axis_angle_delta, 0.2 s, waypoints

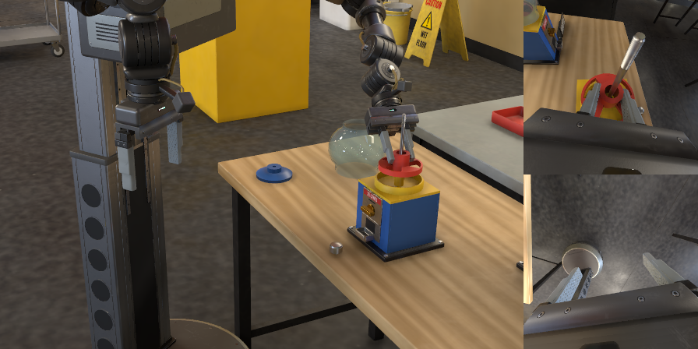R 384 -488 387, 0 0 -100, 0 -100 0, 110. L 569 158 210, 51 -60 -61, -76 -65 -1, 36. Camera 1130 -1421 909, -46 79 -41, 86 50 0

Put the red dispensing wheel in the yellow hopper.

right position: 0.0 0.0 0.0; rotation: 0.02 -0.01 -1.00 0.2
left position: -0.1 0.1 -0.5; rotation: 0.05 0.99 0.13 0.6; gripper: 0.0
